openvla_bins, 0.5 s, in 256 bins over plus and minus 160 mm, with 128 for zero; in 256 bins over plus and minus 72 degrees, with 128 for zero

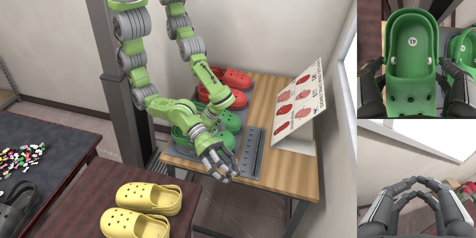R 155 165 765, 56 73 -39, -64 8 -76, 0, tips 18 -5 146, 18 8 146, -18 7 145, -18 -6 145. L 91 59 1142, -26 54 80, 34 -72 60, 109, tips 18 52 148, 18 -73 143, -18 -63 144, -18 43 148. Base. Camera 898, -3 -75 -66

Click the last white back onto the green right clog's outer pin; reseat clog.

128 128 128 128 128 128 0 128 128 128 128 128 128 128 128 128 128 129 128 126 132 127 127 128 128 191 128 128 128 127 128 128 128 128 128 128 128 128 128 128 128
